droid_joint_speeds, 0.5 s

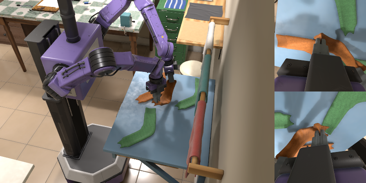R joints 131 4 45 98 -34 -65 125, 470 -21 880, 7 -6 -100, -67 -74 0, 3. L joints 140 13 27 107 -41 -47 79, 517 149 880, 20 4 -98, 22 -97 0, 3. Torso joints 681. Base. Camera 648 -963 1865, -21 69 -70, 97 26 -3

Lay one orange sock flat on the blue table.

[0.01, -0.33, 0.15, -0.11, 0.12, -0.02, 0.24, 0.99, 0.23, 0.30, -0.27, 0.31, -0.12, 0.07, -0.19, 0.99, 0.000, 0.000, 0.000, 0.000]
